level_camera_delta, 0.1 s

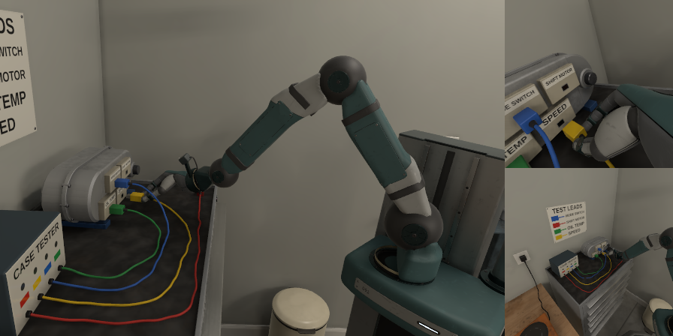R -253 406 854, -78 54 -31, -35 3 94, 5, tips 15 32 125, 16 61 126, 6 44 69. Base. Camera 448, 3 33 94, 100 -9 0

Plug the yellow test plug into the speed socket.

R495500500500500500495t500505499i501495499m500500500 B500500500
